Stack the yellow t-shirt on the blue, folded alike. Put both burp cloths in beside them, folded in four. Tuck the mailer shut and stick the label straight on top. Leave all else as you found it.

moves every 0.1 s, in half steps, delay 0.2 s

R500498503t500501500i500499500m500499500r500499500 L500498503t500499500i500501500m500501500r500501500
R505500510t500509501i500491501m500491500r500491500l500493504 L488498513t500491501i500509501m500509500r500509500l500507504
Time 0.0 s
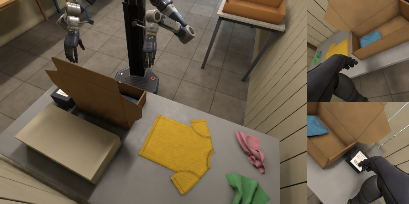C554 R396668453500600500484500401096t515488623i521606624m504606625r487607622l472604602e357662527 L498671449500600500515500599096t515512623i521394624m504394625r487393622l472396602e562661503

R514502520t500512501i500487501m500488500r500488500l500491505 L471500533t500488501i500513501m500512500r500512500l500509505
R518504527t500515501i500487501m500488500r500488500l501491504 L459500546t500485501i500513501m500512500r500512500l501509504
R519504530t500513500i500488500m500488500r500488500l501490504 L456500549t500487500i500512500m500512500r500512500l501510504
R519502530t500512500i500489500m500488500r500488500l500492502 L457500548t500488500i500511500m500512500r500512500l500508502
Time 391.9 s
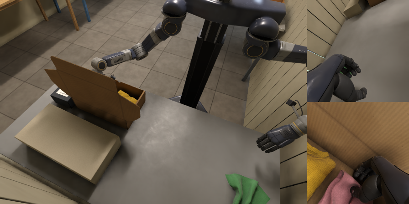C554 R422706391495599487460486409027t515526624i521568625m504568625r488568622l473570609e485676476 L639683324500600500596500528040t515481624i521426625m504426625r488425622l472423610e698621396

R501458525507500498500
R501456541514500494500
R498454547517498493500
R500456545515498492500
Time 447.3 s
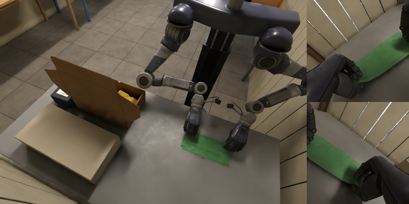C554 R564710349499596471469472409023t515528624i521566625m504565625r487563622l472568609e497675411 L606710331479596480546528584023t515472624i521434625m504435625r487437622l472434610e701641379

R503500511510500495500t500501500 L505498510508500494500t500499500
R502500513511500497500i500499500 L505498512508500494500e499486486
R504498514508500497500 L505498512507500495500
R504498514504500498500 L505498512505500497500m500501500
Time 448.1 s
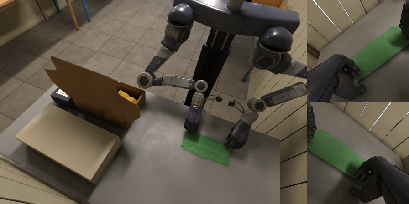C554 R566710355504599484468486406024t515527624i521566625m504566626r487567622l473569609e498677413 L608710336486599492548514587024t515473624i521434626m504434626r488433622l473431609e701633373

R504498514505500497500 L505498512505500497500
R505498512505500497500 L505498512505500497500
R502500507503500500500
hold
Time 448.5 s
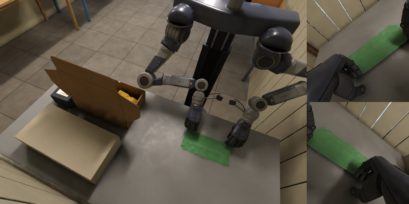C554 R567710358506599488468491406024t515527624i521566625m504566626r487567622l473569609e499677413 L610710339488599496548509587024t515473624i521434626m504434626r488433622l473431609e701630372

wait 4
L499500501
hold
hold
hold
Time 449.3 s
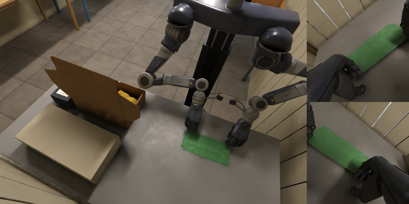C554 R567710358505599489468491406024t515527624i521566625m504566626r487567622l473569609e499677412 L610710339488599496548509587024t515473624i521434626m504434626r488433622l473431609e701630371

Le502512513
L500500503e506534538
Le507548555
Le505552561
L499498501e499554561
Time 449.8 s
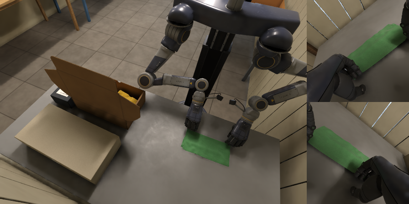C554 R567710358505599489468491406024t515527624i521566625m504566626r487567622l473569609e499677412 L610710339488599496548509588024t515473624i521434626m504434626r488433622l473431609e702637379

Le493554561
R497488500501498499500t500494500i500506500m500506500r500506500l500506500 L500490497503502497500t500506500i500494500m500494500r500494500l500495500e495532530
R491458489506494500500t500491500i500509500m500509500r500509500l500509500 L499466483507506490500t500508500i500492500m500492500r500492500l500492500e497474446
R489440479507486501500 L497448470511512485500e499428397
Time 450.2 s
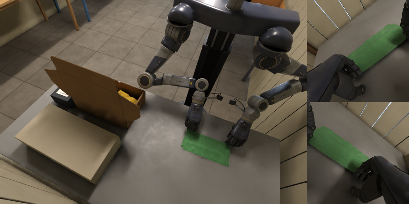C554 R567709358506599489469492405026t515526624i521568625m504568626r487568622l473571610e499677412 L610709339489599497548508587027t515474624i521432626m504433626r488432622l473429609e701647390

R496458478506476503500 L499460465507516490500e498422418
R502480480503470503500 L507476466501516496500e500434457
R505486483500470503500 L512482468499516499500e500434473
R503488481500470503500 L512482468499516499500
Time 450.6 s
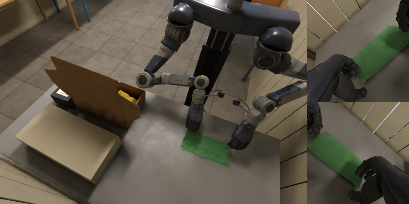C554 R566700353505600495485496401041t515519624i521575625m504575626r487576622l473578609e495671407 L611701331497600503558500582040t515481624i521426626m504426626r488425622l473423609e702631374

R505490480502468504500 L511484467499516499500
R503488479503468503500 L511484467499516499500
R503488479501468501500 L512484465499516499500
R503490481500470503500 L512484468499518499500
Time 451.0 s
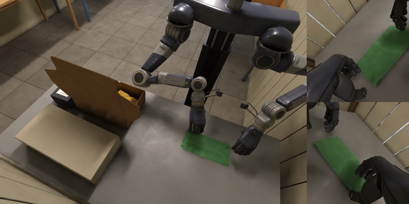C554 R567698349503600497506497400041t515519624i521575625m504575626r487576622l473578609e491665405 L613698324498600502566500575040t515481624i521426626m504426626r488425622l473423609e700615368

R505490483500470503500 L512484468497518500500
R506488481501468501500 L512484465496516499500e475448480
R505488480503468503500 L512484465497514497500e494488495
R506492481500468503500 L512484468499516499500
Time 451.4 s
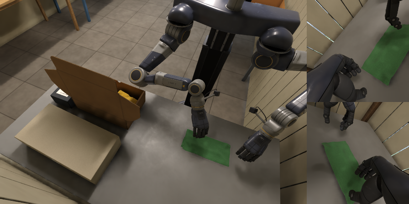C554 R568696343502600499533499406041t515519624i521575625m504575626r487576622l473578609e488660402 L617694315500600500577500564040t515481624i521426626m504426626r488425622l473423609e694600362

R513498485499466501500 L517484475500522500500
R518502489499464499500e495478488 L522484482500524500500
R519506490499464499500e496480486 L522486485500526500500
R518508492499464499500e502486486 L522486485500526500500
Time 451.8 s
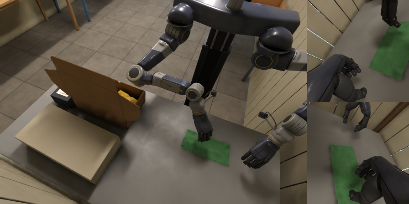C554 R571695339500600500556500417041t515519624i521575625m504575626r487576622l473578609e487654398 L621691308500600500585500552040t515481624i521426626m504426626r488425622l473423609e698608366

R519506490499464499500e505488486 L522484482500526500500
R519506490499464499500e510490482 L522484482499526499500
R519506490499464499500e512490481 L520486483500526500500
R519506490499462499500 L522486485500526500500
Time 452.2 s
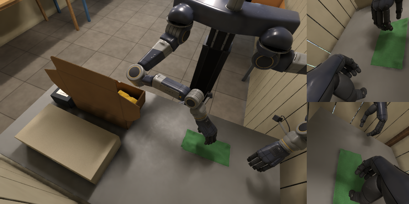C554 R575697337501600499575499434041t515519624i521575625m504575626r487576622l473578609e488651394 L625688305500600500593500537040t515481624i521426626m504426626r488425622l473423609e700616367

R519506490499462499500 L522486485500526500500
R515506492499468499500 L519486485500522500500
R508502497499482499500 L509492492500512500500
hold
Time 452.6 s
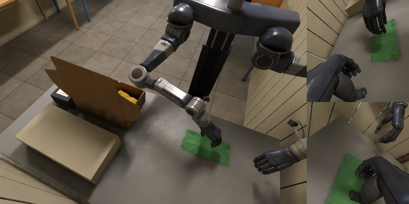C554 R580698334502600499591498459041t515519624i521575625m504575626r487576622l473578609e492650390 L631685300500600500599500516040t515481624i521426626m504426626r488425622l473423609e698620364

hold
hold
hold
R499512501
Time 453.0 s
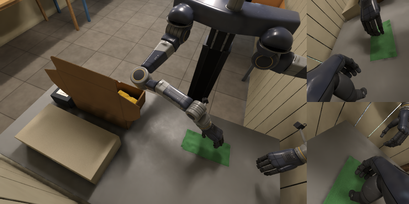C554 R580698334503600499592497462041t515519624i521575625m504575626r487576622l473578609e492650390 L631685300500600500599500514040t515481624i521426626m504426626r488425622l473423609e698620364

R499524501
R499526501
R497526503
R497526503
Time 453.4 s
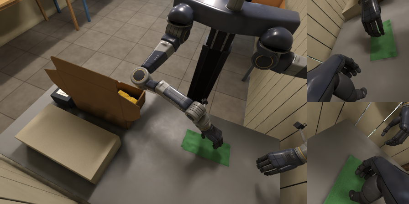C554 R580702334503600499592497461041t515519624i521575625m504575626r487576622l473578609e493652391 L631685300500600500599500514040t515481624i521426626m504426626r488425622l473423609e698620364

R497526500e504506501
R497524500500498500500
R499522501 L499498501
R500514503
